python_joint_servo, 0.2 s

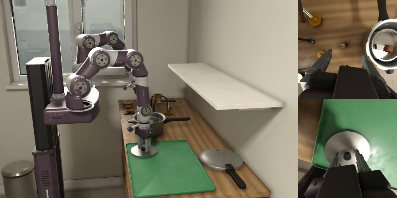R joints -12 41 41 93 1 5 -24, 380 -120 887, 0 0 -100, 56 -83 0, 48. L joints 29 10 63 78 52 22 -98, 447 328 1011, 36 -14 -92, -36 -93 0, 94. Torso joints 846. Base. Camera 174 -1520 1601, 16 94 -29, 99 -16 0
right.servo_j([-0.209, 0.711, 0.717, 1.622, 0.020, 0.089, -0.410])
right.gripper.move(0.048)
left.servo_j([0.507, 0.172, 1.100, 1.370, 0.914, 0.380, -1.712])
left.gripper.move(0.094)
torso.move(0.846)
base.move(0.000, 0.000, 0.000)

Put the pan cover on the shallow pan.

right.servo_j([-0.210, 0.711, 0.715, 1.622, 0.014, 0.092, -0.403])
right.gripper.move(0.016)
